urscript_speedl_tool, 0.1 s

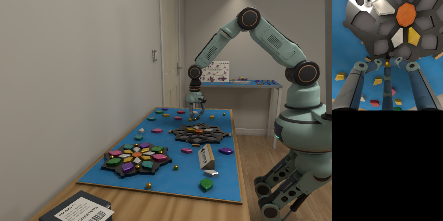R 148 365 1164, 1 100 1, -100 1 9, 13, tips 0 -14 147, 12 7 147, -13 7 147. Base. Camera 433, -1 26 96, 100 3 0

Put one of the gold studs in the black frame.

speedl(in_tool([0.022, 0.011, 0.070, 0.00, 0.00, 0.00]), a=5)
rq_move(255)
set_thumb([0.000, 0.000, 0.000])
set_index([0.000, 0.000, 0.000])
set_middle([0.000, 0.000, 0.000])
set_base([0.000, 0.000, 0.00])
